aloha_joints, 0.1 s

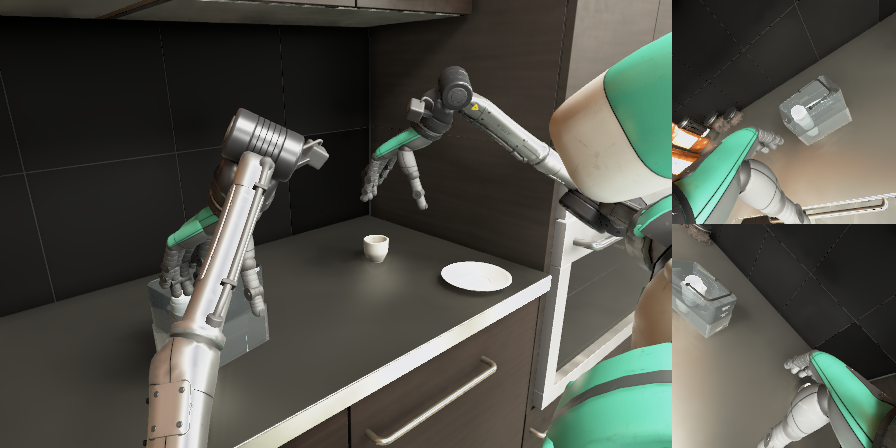R joints 90 60 -46 106 -109 98 -144, 525 -281 230, -1 0 -100, 100 0 -1, 96, tips 15 -12 123, 21 106 124, 4 106 125, -13 107 122, -28 104 102. L joints 85 32 -47 105 52 -108 50, 540 112 199, -1 0 -100, -100 0 1, 96, tips 15 12 123, 21 -106 124, 4 -106 125, -13 -107 122, -28 -104 102. Torso joints 223. Camera 107 453 467, 57 -76 -32, -80 -59 -3
[1.487, 0.554, -0.812, 1.828, 0.900, -1.886, 0.879, 1.00, 0.015, 0.012, 0.123, 0.021, -0.106, 0.124, 0.004, -0.106, 0.125, -0.013, -0.107, 0.122, -0.028, -0.104, 0.102, 1.565, 1.049, -0.801, 1.842, -1.910, 1.710, -2.521, 1.00, 0.015, -0.012, 0.123, 0.021, 0.106, 0.124, 0.004, 0.106, 0.125, -0.013, 0.107, 0.122, -0.028, 0.104, 0.102, 0.223]

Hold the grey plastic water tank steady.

[1.494, 0.519, -0.746, 1.851, 0.870, -1.956, 0.862, 1.00, 0.015, 0.012, 0.123, 0.021, -0.106, 0.124, 0.004, -0.106, 0.125, -0.013, -0.107, 0.122, -0.028, -0.104, 0.102, 1.613, 1.055, -0.782, 1.859, -1.889, 1.743, -2.512, 1.00, 0.015, -0.012, 0.123, 0.021, 0.106, 0.124, 0.004, 0.106, 0.125, -0.013, 0.107, 0.122, -0.028, 0.104, 0.102, 0.198]
